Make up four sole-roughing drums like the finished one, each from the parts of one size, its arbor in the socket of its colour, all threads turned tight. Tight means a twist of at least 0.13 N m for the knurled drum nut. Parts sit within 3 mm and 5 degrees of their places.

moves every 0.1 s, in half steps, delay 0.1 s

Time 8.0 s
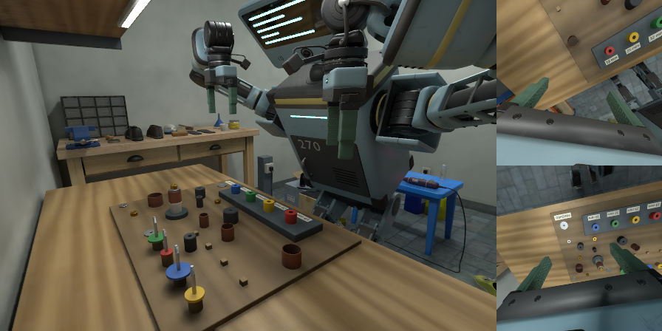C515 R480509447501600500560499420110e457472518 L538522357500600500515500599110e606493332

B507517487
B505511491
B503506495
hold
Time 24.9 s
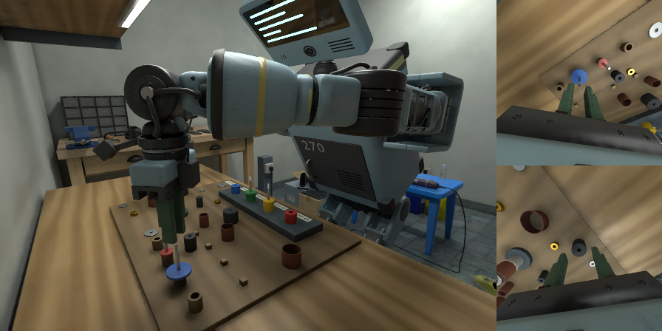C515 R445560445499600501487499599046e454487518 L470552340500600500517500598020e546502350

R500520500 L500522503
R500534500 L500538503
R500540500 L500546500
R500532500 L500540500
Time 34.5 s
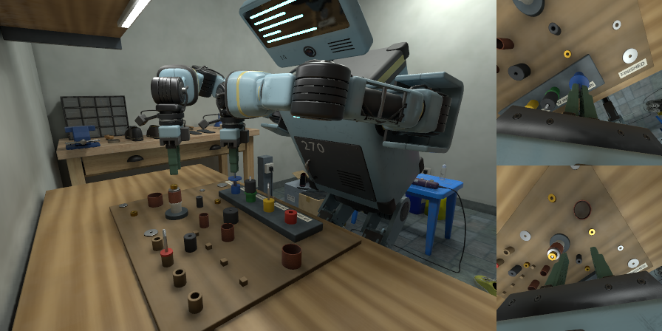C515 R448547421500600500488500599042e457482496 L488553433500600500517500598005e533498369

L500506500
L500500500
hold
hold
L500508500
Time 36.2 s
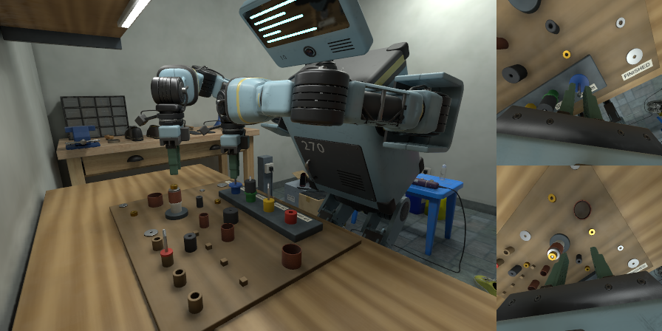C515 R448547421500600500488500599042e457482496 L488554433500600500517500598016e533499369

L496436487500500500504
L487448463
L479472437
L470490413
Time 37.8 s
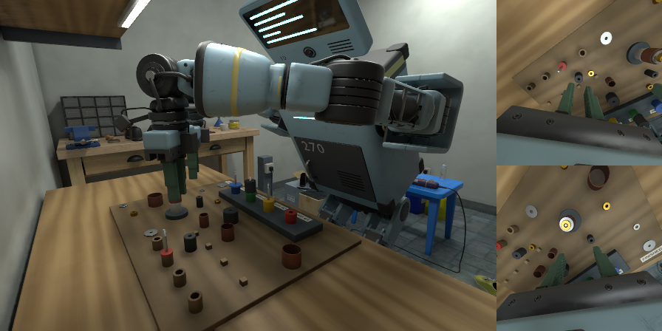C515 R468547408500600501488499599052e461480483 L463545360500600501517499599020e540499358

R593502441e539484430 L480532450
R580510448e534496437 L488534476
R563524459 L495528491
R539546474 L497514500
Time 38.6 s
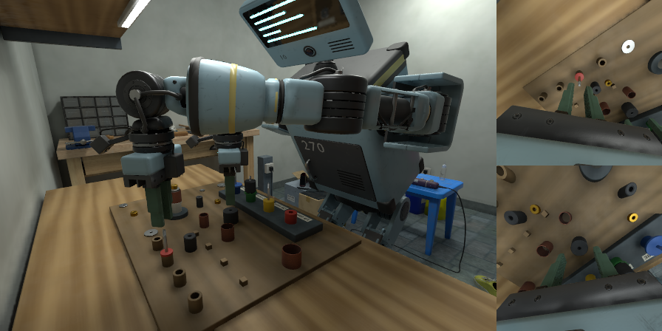C515 R488559395500600501488499599052e468484466 L460552353500600500517500598020e537503361

hold
hold
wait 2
R499510501 L500510500
R499520501 L500522500
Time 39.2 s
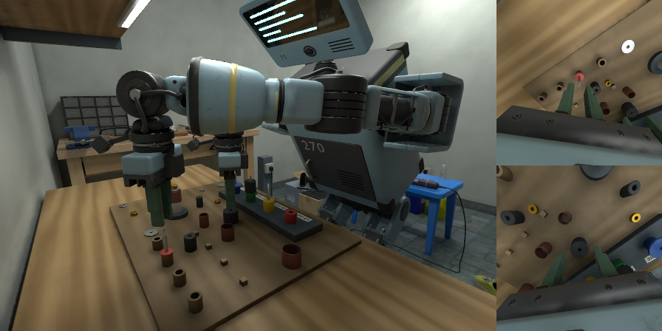C515 R488560395500600501488499599052e468485466 L460552353500600500517500598020e537503361

R499532501 L500538500
R500538500 L499546499
R500534500 L500540500
R500522500 L500524500
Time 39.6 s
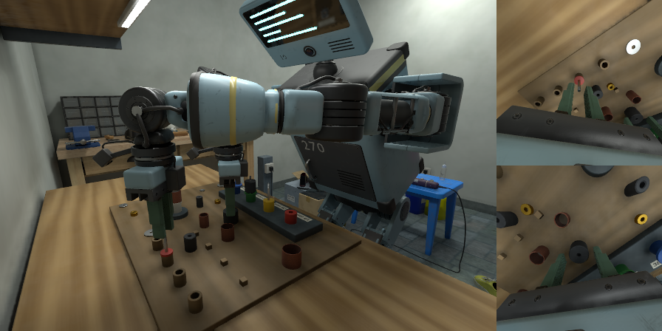C515 R487567395500600501488499599052e467489465 L461560353500600500517500598020e537507360

L500510500
hold
R500500500
R500500500500498500479 L500500500500500500480
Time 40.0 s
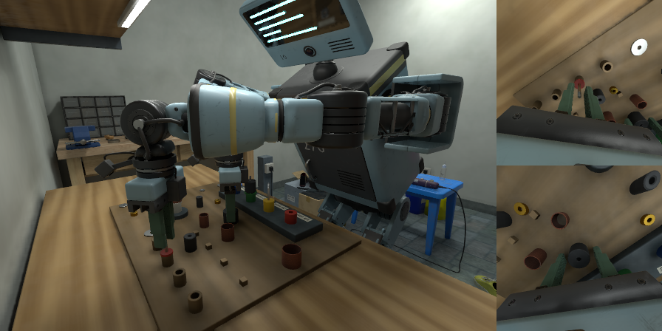C515 R487569395500600501488499599052e467489465 L460562353500600500517500598020e537508360

hold
hold
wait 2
R500500500500500500494
hold
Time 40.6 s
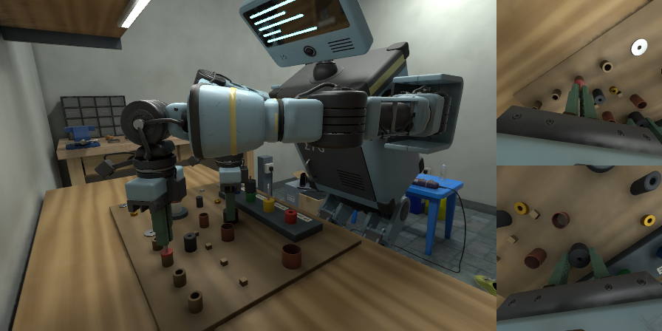C515 R487569395500600501487499599036e467489465 L460562353500600500517500598005e537508360

hold
R500488500 L500488500
R500470500 L500472500
R500444500 L503448503e503466500
R501424501500502500500 L511434506
R501418510 L531442515
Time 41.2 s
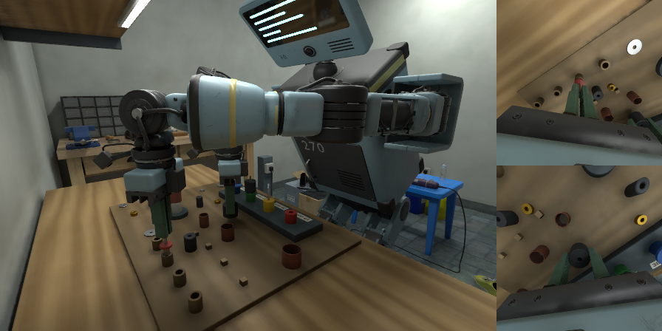C515 R487561395500600501487499599036e468484467 L461555353500600500517500598005e538502359

R502422520 L552462525
R500440544e493456545 L570478533
R501458571 L581486539
R502468589 L589490545e568488441
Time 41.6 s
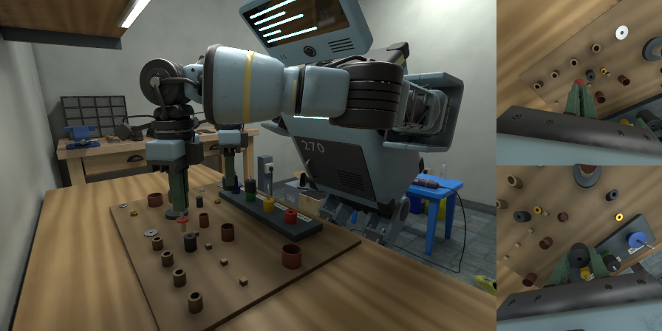C515 R488546402499600500488500599036e466475476 L473547359500600499517501598005e551499346

R502470598 L594490549e565488449
R502470598 L596490549
R503474591e477500586 L595492548
R502492575e476520567 L596492546e554492470
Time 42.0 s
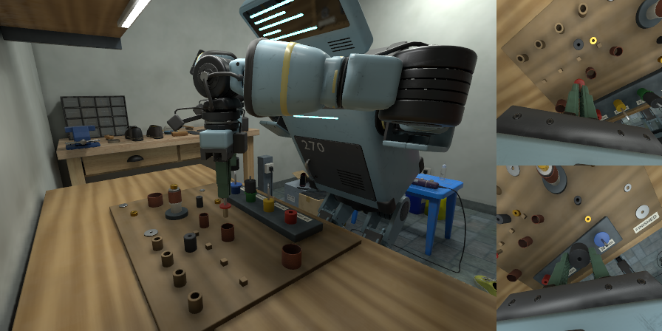C515 R488539422499600500488500599036e462471495 L492545369499600500517500598005e564497336

R501512557e480522546 L596492546e554488476
R501524533e488516525 L594490546e547488480
R500526514501500499500e493514507 L591492546e543492484
R500518503e497506500 L575504539
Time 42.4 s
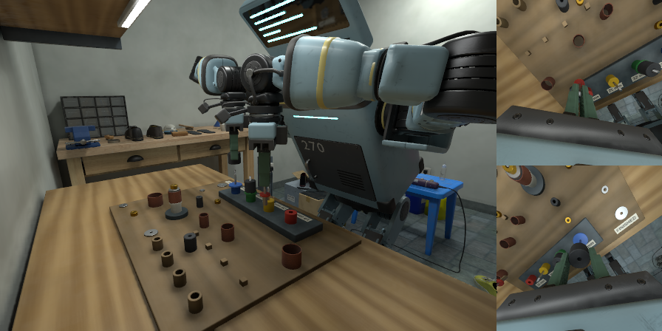C515 R488542433499600500488500599036e459475502 L513543378499600500517500598005e575495331

Re499502499 L553522527
L531532518
L513528507
L501518501
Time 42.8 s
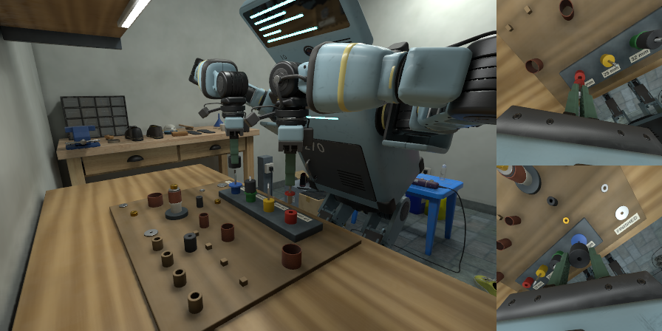C515 R489543433500600501488499599036e458475502 L523547384500600500517500598005e578497330

R500500500 L500508500
hold
hold
hold
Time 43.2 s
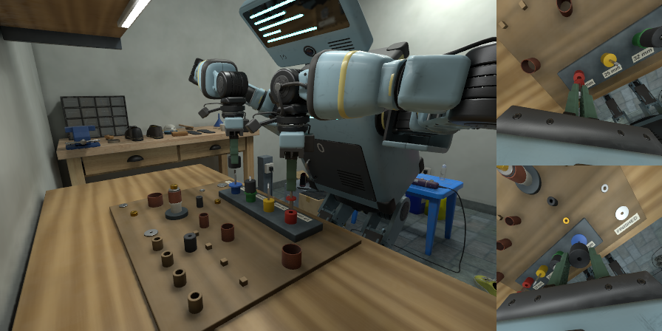C515 R488543433500600501488499599036e458475502 L523549384500600500517500598005e578498330

R500510500 L500510500
R497518500 L500518500
R497522500 L500522500
R500520500 L499518499
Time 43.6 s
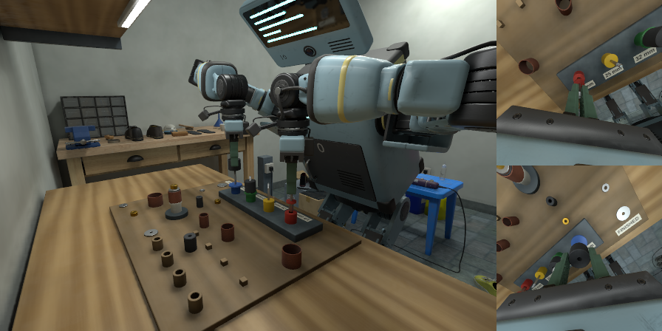C515 R488546433500600501488499599036e458477501 L523552384500600500517500598005e578500329

R501514501 L500512500
hold
hold
hold
R499508499 L500508500
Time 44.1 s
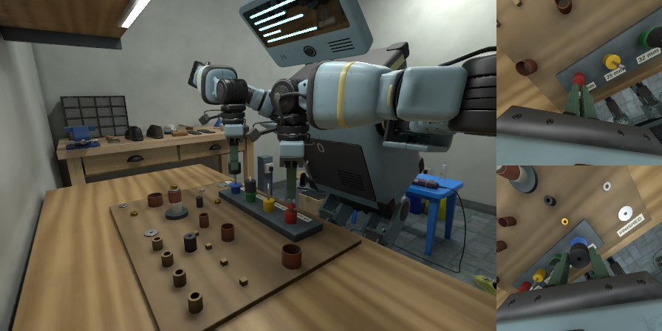C515 R488548433500600501488499599036e457478501 L523554384500600500517500598005e578500329

R499520499 L500516500
R500534500 L500518500
R501540501 L500514500
R500532500 L500508500
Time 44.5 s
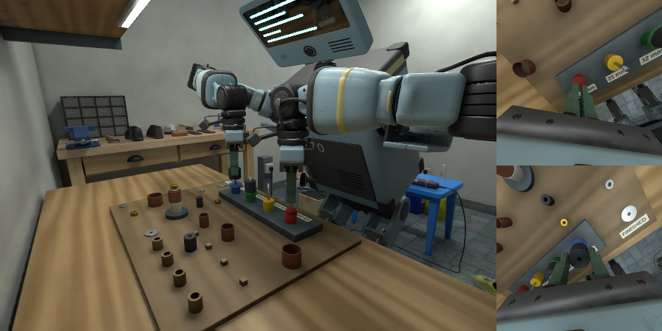C515 R488554433500600501488499599036e456481500 L523557384500600500517500598005e578502329

R500522500 L500504500500500500511
hold
hold
hold
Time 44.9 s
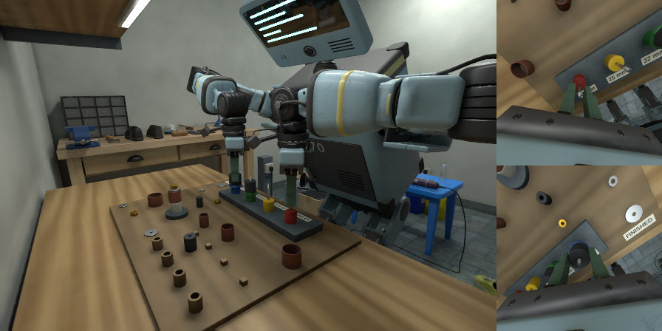C515 R488557433499600501488499599036e456482499 L523558384500600500517500598016e578503329

R499502501500500500512 L497498500
L497486500
R500498500 L500472500
R500486500 L499452499
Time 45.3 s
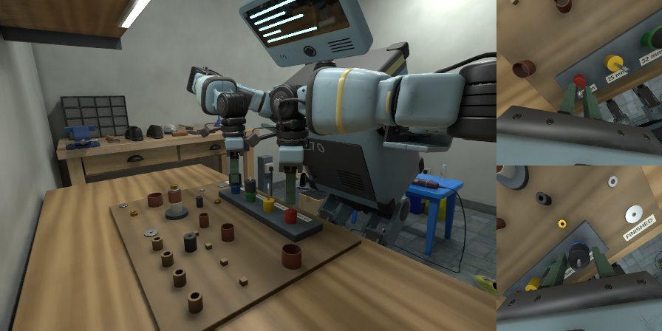C515 R488557433500600501488499599048e456482499 L523555384500600500517500598016e578501329

R499470499e507482504 L492440497500500500523
R496448498e511470512 L469452491e486470511
R490436498500500500508 L447476482
R468450495 L424500473
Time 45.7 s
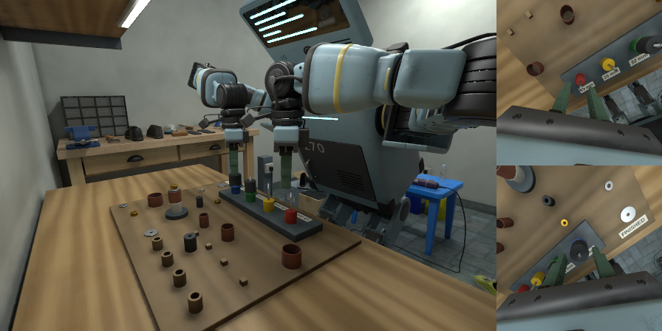C515 R487547433499600500488499599055e458477502 L517545381500600500517500598039e575496331

R442478492 L407514467
R417502488 L400520465
R398514486 L398520465e441508531
R391520485 L400520465e441506537
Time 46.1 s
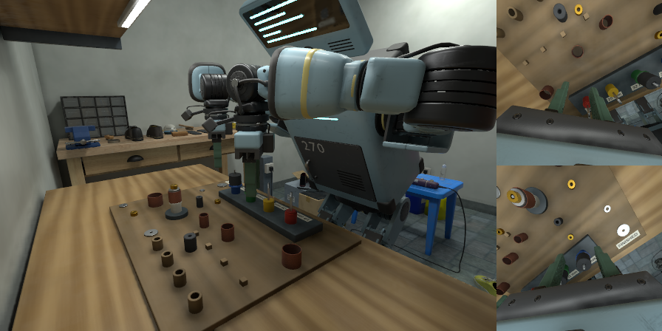C515 R471546431500600501488499599056e456480505 L496549374501600501517499598039e563499337

R391520485 L400520465e437510541
R391520485 L400522465e432514548
R391522485 L405524467e434518552
R393520483 L426532474e447516545
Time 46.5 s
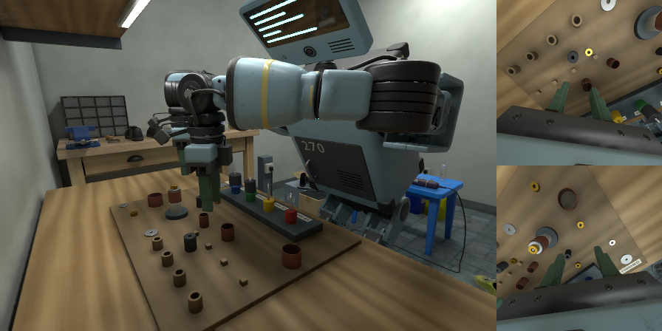C515 R448550427501600501488499599056e454486503 L475553367501600501517499598039e549501347

R400520485500500503500 L452542482
R420530488 L476540490
R445542492 L490530496
R472540494 L497514500
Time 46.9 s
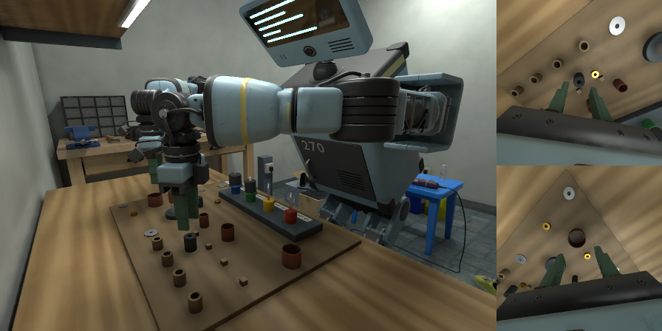C515 R430557425500600501488499599056e453492497 L469560365500600500517500598039e545505351

R490528498
R500512500
hold
hold
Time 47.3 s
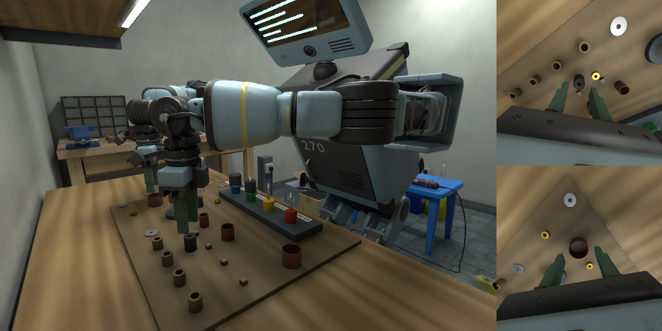C515 R429560425499600501488499599056e453494497 L469561365500600500517500598039e545506351

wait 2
R500510500 L500508500
R499520499 L500520500
R499534499 L500534500
R499538499 L500538500
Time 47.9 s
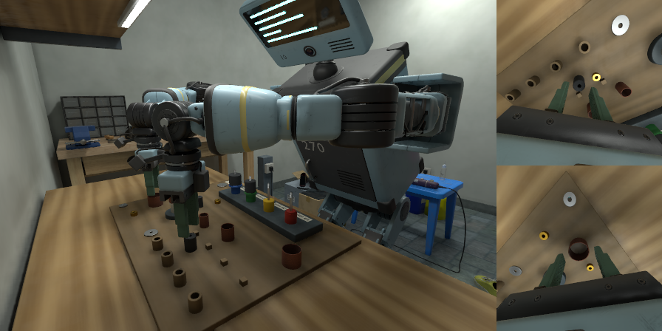C515 R429564425500600501488499599056e453496496 L469565365500600500517500598039e545508351

R500532500 L500532500
R500522500 L500520500
L500508500
L500504500
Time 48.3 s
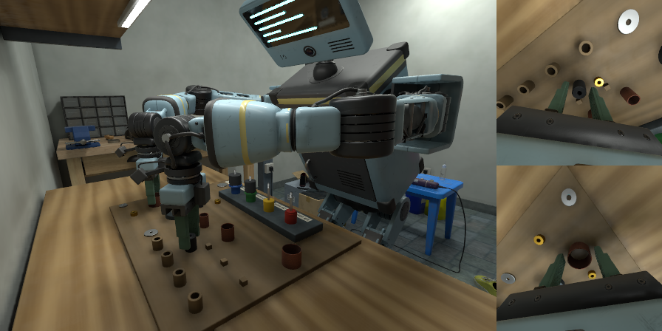C515 R429570425499600501488499599056e452499496 L469570365500600500517500598039e545510351

hold
R501500501500498500482 L500500500500500500480
hold
R500500500500500500500
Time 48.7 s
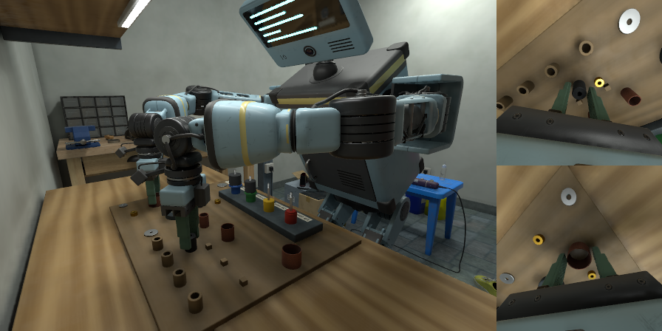C515 R429569425499600501487499599041e452499496 L469570365500600500517500598024e545511351

hold
hold
R500500500500500500496 L500500500500500500494
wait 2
R500488500 L500488500
R503474500 L500472500
R518454502e504468507 L507450504
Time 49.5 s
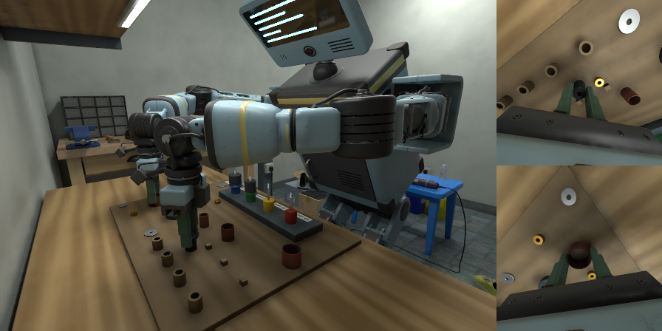C515 R429568425499600501488499599040e452497496 L469568365500600500517500598023e545509351

R538444505 L515436513
R565446510 L536438529e525462479
R587454513 L557448545e533464471
R599460514 L571458557e539470468
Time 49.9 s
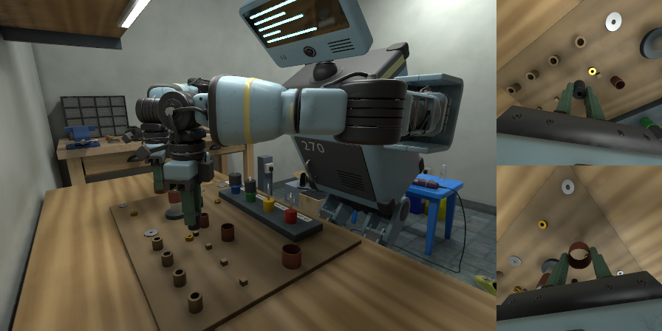C515 R439557426499600500487499599040e453489501 L474556369499600500517500598023e549502347

R599464514 L575462561
R599464514 L575464564
R597462515 L575464564
R599462514 L578464564e524472488
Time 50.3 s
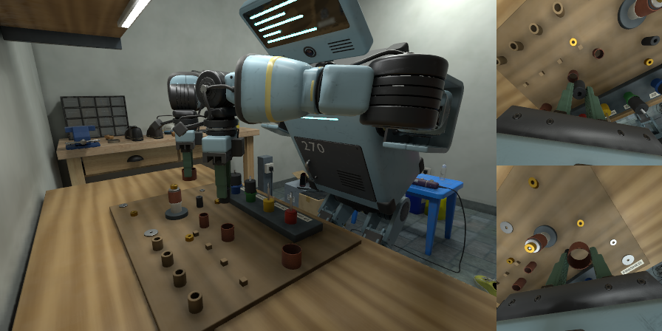C515 R460549429499600500487499599040e455482505 L490548382499600500517500598023e556498342

R597462512 L576464563
R592466512500500497500 L569466558
R580474512e514470492 L562476551
R561494509 L547494541
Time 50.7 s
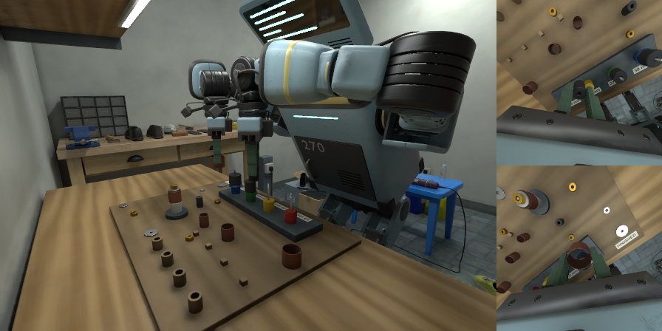C515 R480541432499600501487499599040e458475504 L505540395499600500517500598023e560492340

R544516505 L532516528
R523526503 L517526515
R507522502 L506522506
R500512500 L500512503
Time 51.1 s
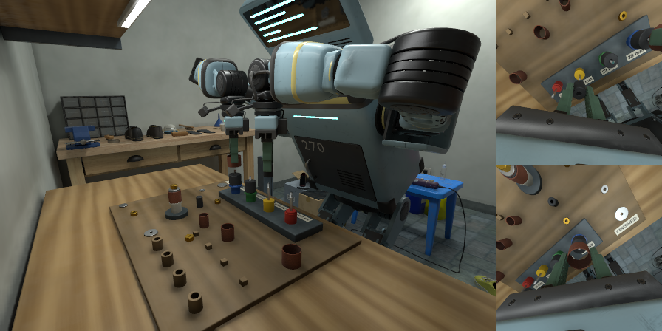C515 R488544433499600501487499599040e458476502 L511543400500600500517500598023e560494340

L500504500
hold
hold
hold
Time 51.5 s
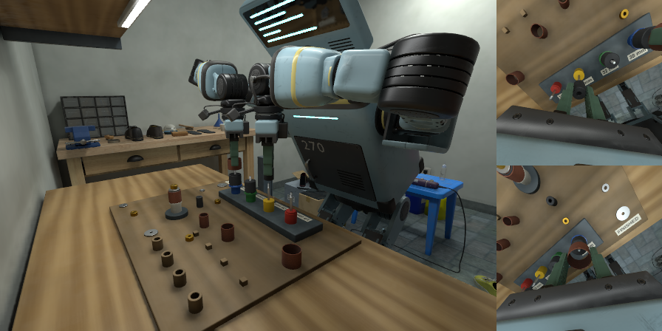C515 R488545433500600501487499599040e458476502 L512544400500600500517500598023e560494340

R500508500 L499510499
R497516500 L499518499
R497522500 L499522499
R499522501 L500520500
R501520501 L500514500
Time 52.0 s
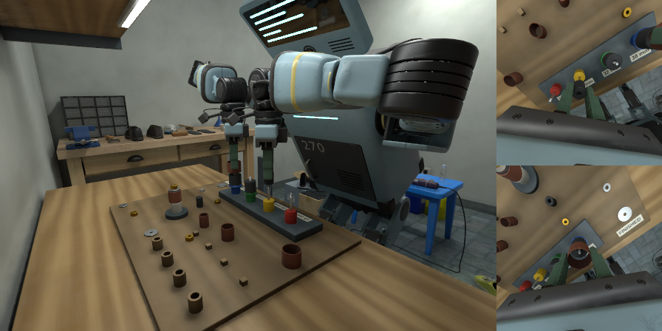C515 R488548433500600501487499599040e457478501 L511548400500600500517500598023e559497339

R500516500
R500512500
hold
hold
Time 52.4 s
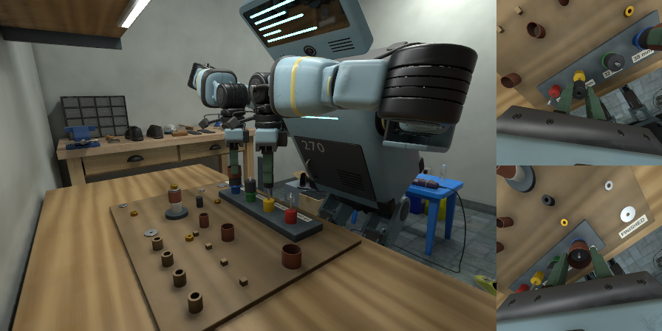C515 R488551433500600501487499599040e457479500 L511549400500600500517500598024e559497339

hold
R500512500 L500508500
R500526500 L500520500
R500530500 L500534500
R500526500 L500540500e497516500
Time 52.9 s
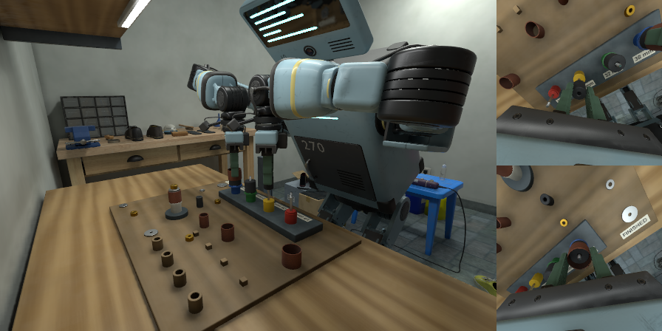C515 R488555433500600501487499599040e456481499 L511552400500600500517500598024e559499339

R500516500 L500534500e499512499
R499506501500500500512e501496499 L500522500e497508497
L500510500
hold
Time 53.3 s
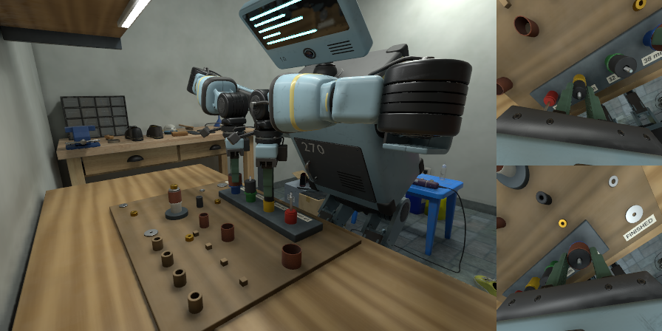C515 R488557433499600501487499599050e456481499 L511558400500600500517500598024e559501339

hold
R501496499 L500502500500500500511
R500484500
R500468500 L500498500
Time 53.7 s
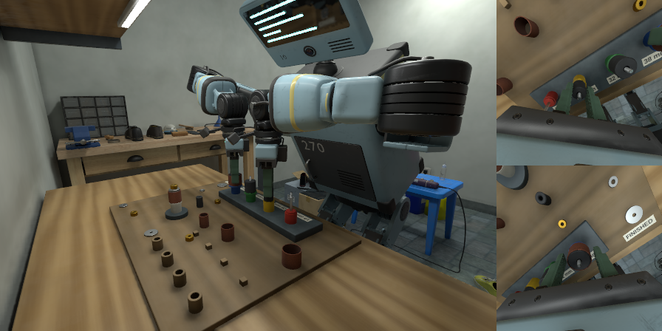C515 R488557433500600501487499599052e456481499 L511558400500600500517500598035e559501339

R499448501 L500486500
R496440507 L499470499
R488456525 L497448497
R479486548 L494438494499500499508
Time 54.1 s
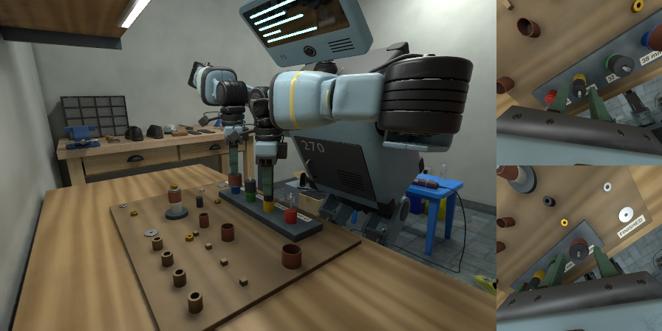C515 R487546434499600500487499599052e457477504 L511554400500600500517500598035e559498339

R469518571 L479454481
R461536590e492530599 L461482462
R459544594e497536607 L445508442
R460546591e505542603 L434524428
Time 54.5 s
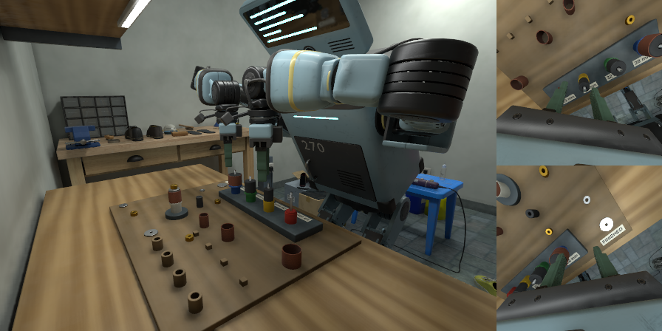C515 R480551450499600500487500599052e456483524 L505546394500600500517500598043e559497339

R469550571 L428532425
R479554550 L430536426e487516507
R489546527 L443542441
R496530510 L461548459
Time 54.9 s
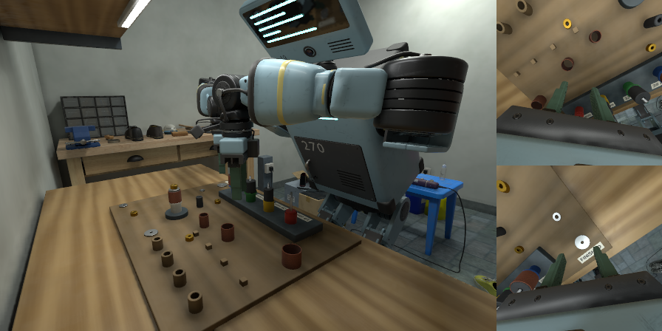C515 R475561464500600500487500599052e457491537 L491553378501600500517500599043e557501340

R499514501 L481544480
R500504500 L493530493
L500516500
hold
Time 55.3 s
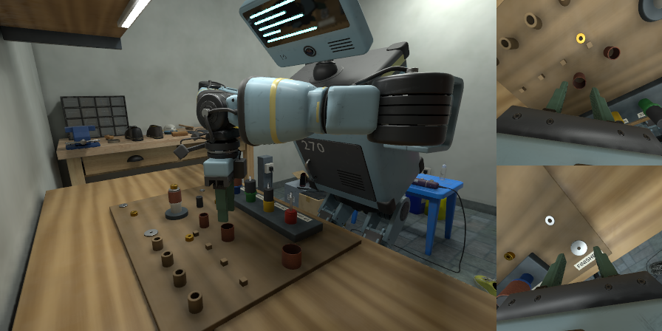C515 R474564465499600501487499599052e457492537 L487561374501600500517500598043e556505341

L500500500
hold
L499500501501500501500
hold
hold
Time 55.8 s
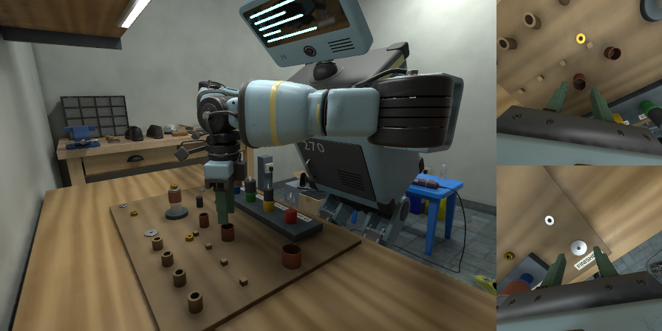C515 R474564465499600501487499599052e457492537 L487561375500600500517500598043e556505340

R501508499 L500508500
R500518497 L500520500
R499532499 L500532500
R500538500 L499538501
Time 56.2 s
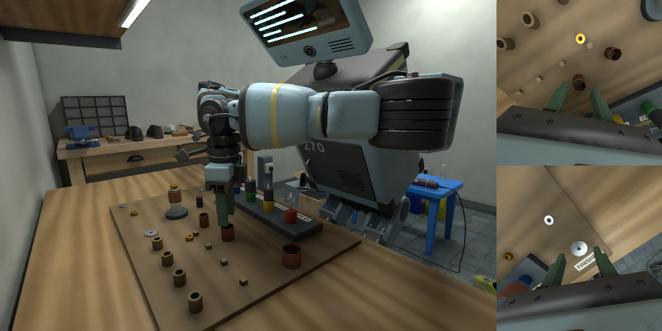C515 R474567464499600501488499599052e456493536 L487564375500600500517500598043e556507340

R501532501 L499534501
R500520500 L500522500
L500510500
R500502500
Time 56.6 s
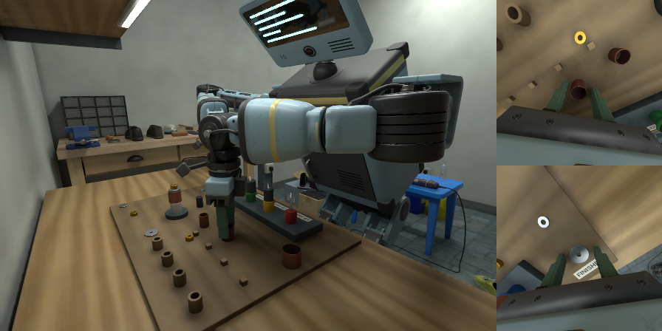C515 R474573464499600501488499599052e455496535 L487570375500600500517500598043e556510341

hold
hold
R500500500500500500478 L500500500500500500482
hold
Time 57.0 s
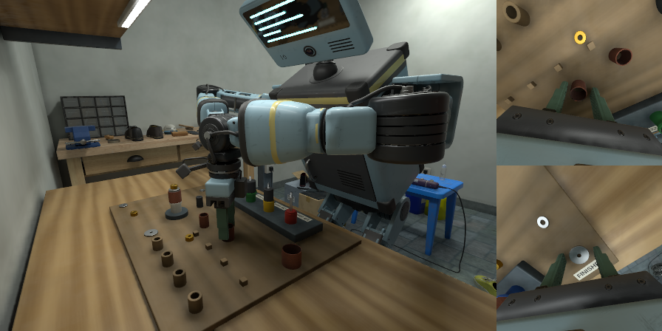C515 R474573464499600501488499599045e455496535 L487570375500600500517500598043e556510341

hold
hold
hold
R500500500500500500494
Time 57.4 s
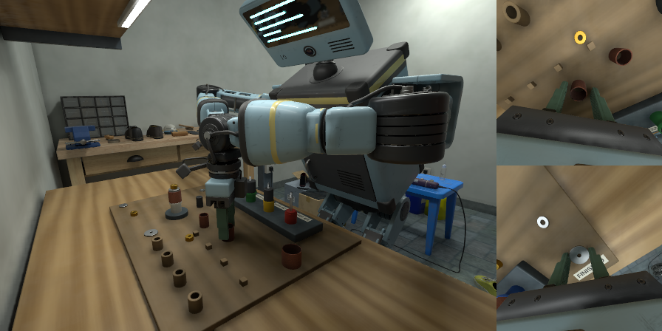C515 R474573464499600501488499599035e455496535 L487570375500600500517500598032e556510341

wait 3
L500500500500500500496
hold
hold
R500486500 L500486500
R500468497 L501468501
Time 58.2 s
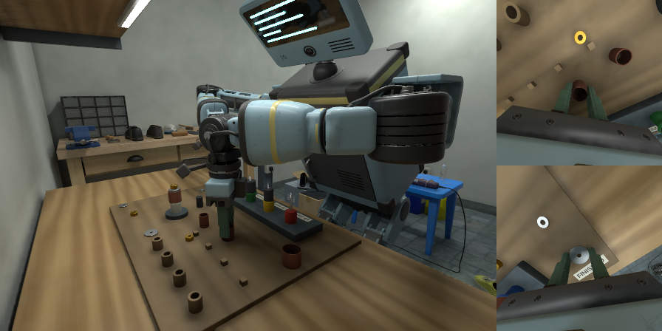C515 R474572464499600501488499599035e455495535 L487570375500600500517500598028e556510341

R504444490e507468499 L507444507e501466501
R510428479e506458486 L518428516e507456499
R522426454e500452453 L536428535e511458495
R531434429e496450421 L555436555e514464495
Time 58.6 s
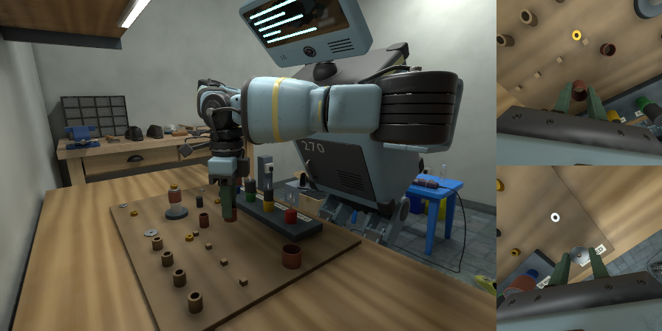C515 R477558459499600500487500599035e456487531 L491556379499600500517500598028e558502340

R537442417e499452407 L564446564e513468496
R537444415e505456410 L565450565e509470497
R536448422e511460415 L562452565e506470503
R531458429e513468427 L555460558e501472504
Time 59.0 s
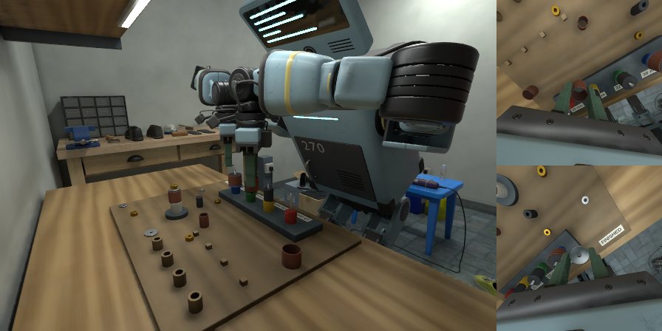C515 R485546442499600501487499599035e457478511 L504544393499600500517500599028e560495339

R525482445 L543484545
R518506461 L530506532
R508520479 L517520517
R502522493 L506524506
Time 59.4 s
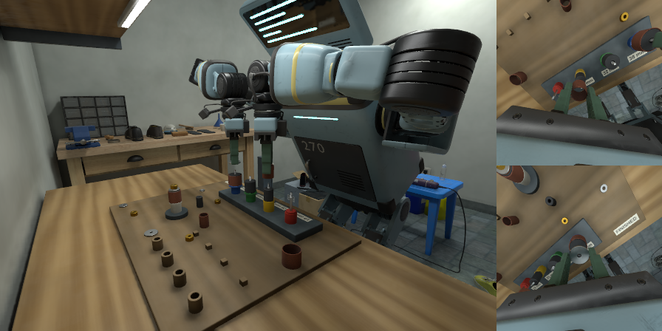C515 R489545433500600501487499599035e458476501 L511544400500600500517500598028e560494340

R500514500
L499504501
hold
L500500500
hold
